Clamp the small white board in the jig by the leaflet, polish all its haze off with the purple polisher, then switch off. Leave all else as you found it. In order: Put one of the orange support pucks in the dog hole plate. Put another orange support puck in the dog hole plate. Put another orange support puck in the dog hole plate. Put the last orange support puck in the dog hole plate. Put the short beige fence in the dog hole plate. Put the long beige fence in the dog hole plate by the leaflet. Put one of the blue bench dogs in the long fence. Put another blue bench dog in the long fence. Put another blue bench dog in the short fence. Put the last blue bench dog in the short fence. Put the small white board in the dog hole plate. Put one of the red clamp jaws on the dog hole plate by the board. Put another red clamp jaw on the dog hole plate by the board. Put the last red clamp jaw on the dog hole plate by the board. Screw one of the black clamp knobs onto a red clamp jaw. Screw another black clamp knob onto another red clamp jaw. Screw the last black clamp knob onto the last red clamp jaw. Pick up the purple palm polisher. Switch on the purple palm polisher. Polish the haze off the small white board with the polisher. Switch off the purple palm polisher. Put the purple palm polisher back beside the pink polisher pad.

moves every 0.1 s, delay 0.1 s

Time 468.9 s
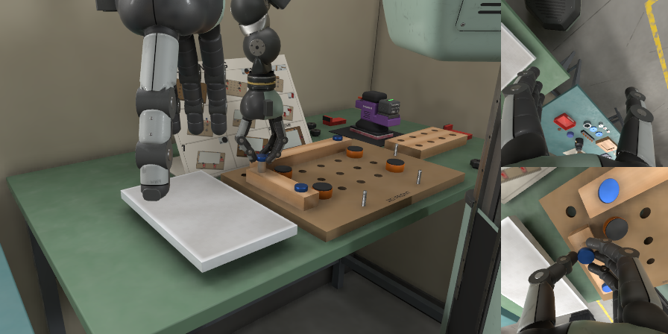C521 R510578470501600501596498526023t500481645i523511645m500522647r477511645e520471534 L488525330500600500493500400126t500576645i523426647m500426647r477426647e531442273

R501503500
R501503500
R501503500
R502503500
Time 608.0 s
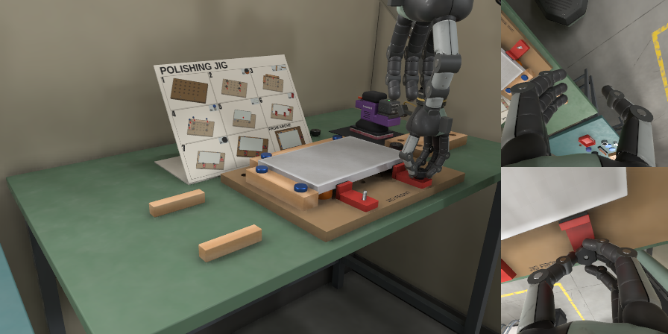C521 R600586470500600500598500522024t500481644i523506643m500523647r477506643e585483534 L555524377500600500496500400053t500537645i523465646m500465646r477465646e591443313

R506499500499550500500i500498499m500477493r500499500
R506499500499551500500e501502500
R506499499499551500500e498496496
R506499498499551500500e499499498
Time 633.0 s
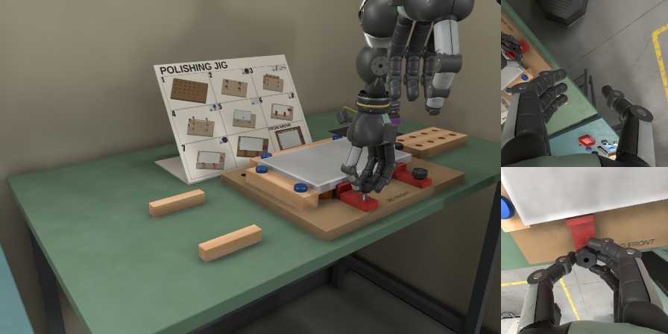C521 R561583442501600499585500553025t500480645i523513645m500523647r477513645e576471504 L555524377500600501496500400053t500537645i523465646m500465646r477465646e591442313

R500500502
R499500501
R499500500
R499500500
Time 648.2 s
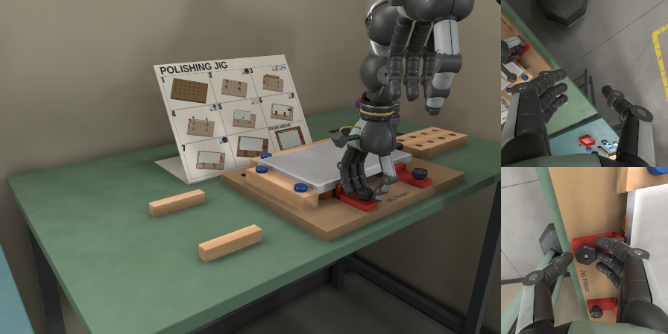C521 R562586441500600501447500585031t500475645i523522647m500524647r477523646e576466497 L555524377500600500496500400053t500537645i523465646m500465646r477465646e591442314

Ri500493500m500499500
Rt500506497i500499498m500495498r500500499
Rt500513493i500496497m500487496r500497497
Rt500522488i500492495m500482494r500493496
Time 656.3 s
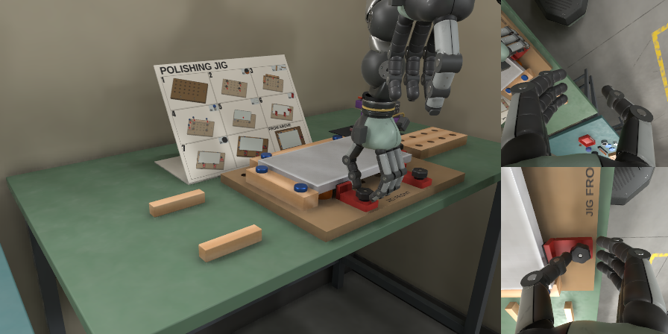C521 R563586441500600500565500424039t500470645i523526647m500526647r477526646e576468499 L555524377500600500496500400053t500537645i523465646m500465646r477465646e591442313

Rt500500501i500489500m500490500r500490500
Rt500499500i500489500m500489500r500489500
Ri500494499m500495500r500494500
Ri500495499m500495500r500495500
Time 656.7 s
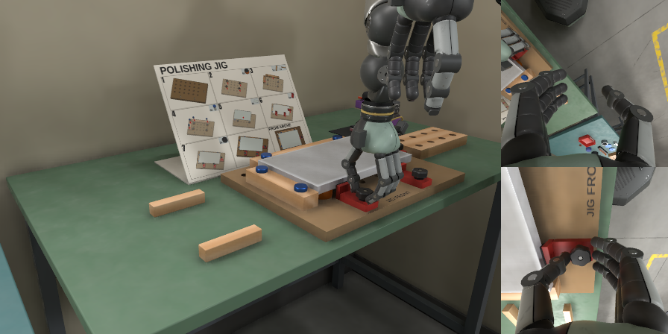C521 R563586441500600500565500424029t500469645i523515647m500516647r477516646e576468499 L555524377500600500496500400053t500537645i523465646m500465646r477465646e591442313

Rt500503499i500499500m500499500r500501500
Rt500514496i500494498m500494498r500496498
Rt500524492i500490496m500490496r500491496
Rt500529489i500487494m500486494r500487495
Rt500526490i500491496m500485493r500490496
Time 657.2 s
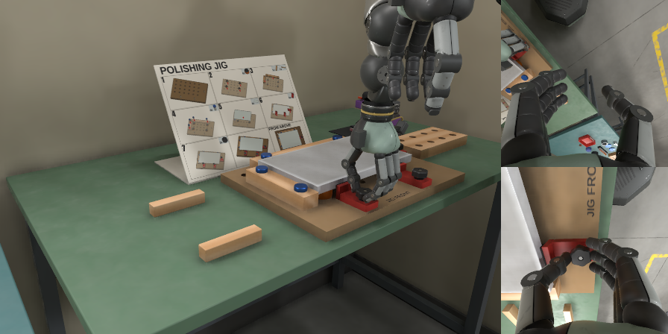C521 R563586441500600500565500424025t500474644i523507644m500516647r477510644e576469499 L555524377500600500496500400053t500537645i523465646m500465646r477465646e591442313

Ri500494498m500481493r500493498
Rt500524491m500478492
Ri500498500
hold
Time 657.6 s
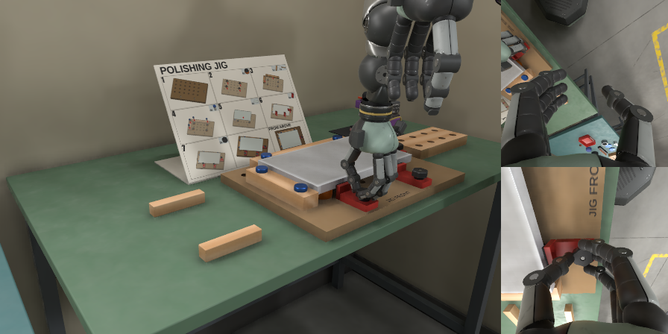C521 R562586441500600500565500424024t500475644i523499641m500517647r477504642e576469499 L555524377500600500496500400053t500537645i523465646m500465646r477465646e591442313

R504499498t500524490m500478491
hold
R504499498500512500500
R504499498500531500500
R504499498499543500500e500515506
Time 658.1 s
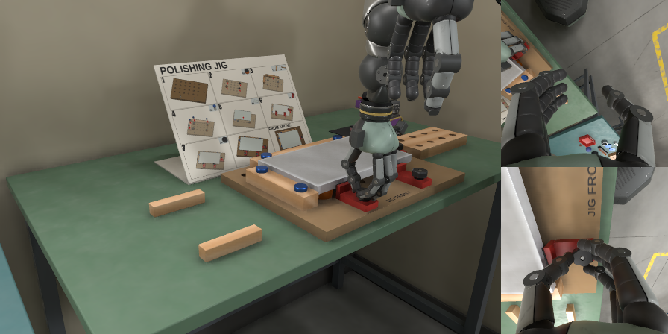C521 R562586441500600500554500416024t500475644i523499641m500517647r477503642e576471500 L555524377500600500496500400053t500537645i523465646m500465646r477465646e591442313

R504499498499548500500e501515507
R504499499500548500500e501515504
R505499499500547500500
R505499499500548500500
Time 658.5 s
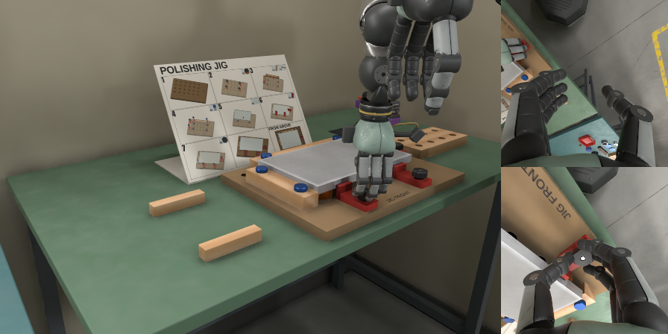C521 R562586441500600500487500401024t500476644i523499641m500518647r477504643e577477504 L555524377500600500496500400053t500537645i523465646m500465646r477465646e591442313

R505499499500547500500
R506499499500548500500
R506499498499547500500t500522491m500476490r500495498e502513502
R506499498499548499500
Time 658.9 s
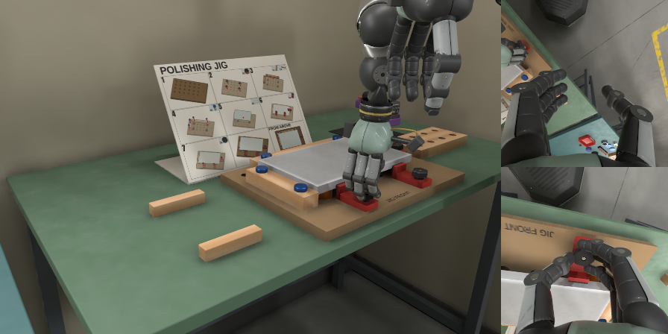C521 R562586441499600500426499433024t500478644i523499641m500519647r477505643e578484506 L555524377500600500496500400053t500537645i523465646m500465646r477465646e591442313

R506499498500548499500
R506499498500535499500t500520492m500474489r500492496
R505499498500517499500
R502499500500496500500
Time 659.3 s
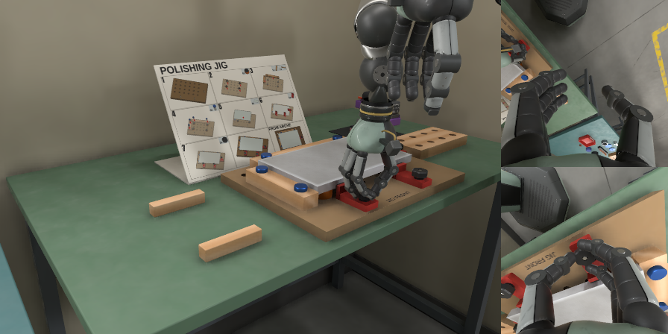C521 R562586441499600500402499482025t500478644i523499641m500521648r477507644e579488507 L555524377500600500496500400053t500537645i523465646m500465646r477465646e591442313

hold
hold
hold
hold
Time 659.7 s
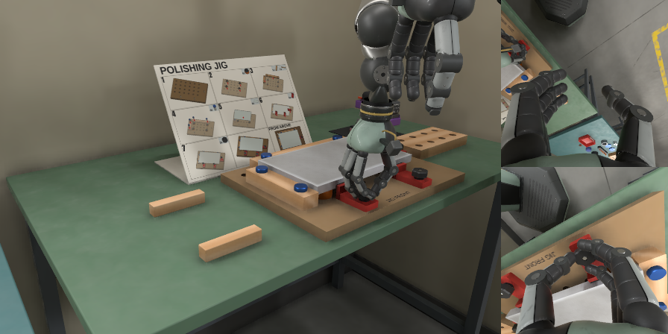C521 R562586441499600500403499476024t500478644i523499641m500520647r477506643e579487507 L556524377500600501496501400053t500537645i523465646m500465646r477465646e591442313

R501499501500500500500
hold
hold
hold
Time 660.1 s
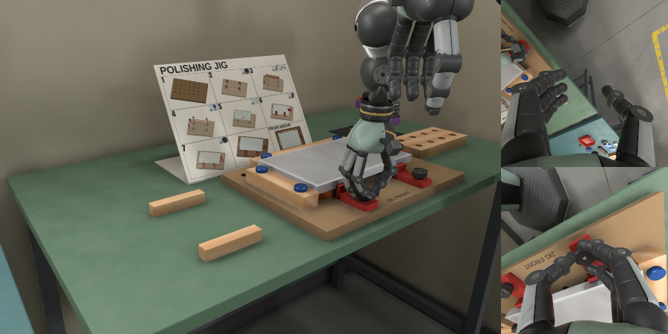C521 R562586441498600500403499475024t500478644i523499641m500520647r477506643e579487507 L555524377500600501496501400053t500537645i523465646m500465646r477465646e591442313

Rt500516494m500480493r500493497
Rt500506498m500491498r500497499
Rt500499500m500500501r500501500
Ri500501500m500501500
Ri500502500r500501500
Rt500500499m500501499r500501500
Rt500498500i500504501m500502500r500503500
Rt500493500i500512502m500506499r500511501
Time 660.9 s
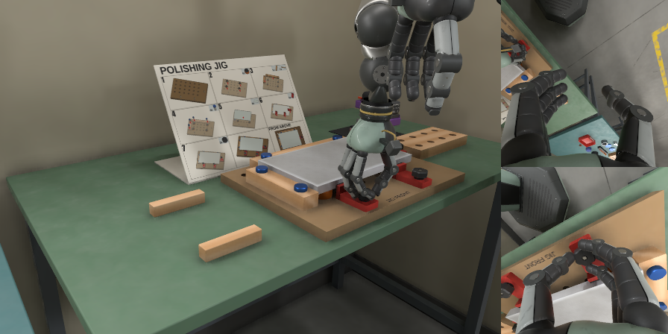C521 R562586441499600500403499476030t500476644i523501641m500523648r477508644e579487507 L555524377500600500496500400053t500537645i523465646m500465646r477465646e591442313

Rt500489501i500522504m500506499r500518502
Rt500492501i500522504m500504499r500517502
Rt500496501i500517504r500511502
Rt500500501i500509502
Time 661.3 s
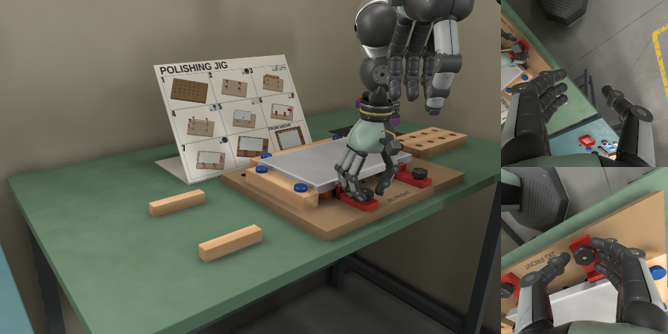C521 R562586441499600500403499476043t500467645i523523646m500528647r477525646e579487507 L555524377500600500496500400053t500537645i523465646m500465646r477465646e591442313

R502497501t500499500i500507501m500502500r500505501
R502484501t500495500i500508500m500506500r500507500e497483500
R502469505t500492500i500511500m500509500r500510500e495463504
R505469525500497500500t500489500i500512500m500511500r500511500e498459521
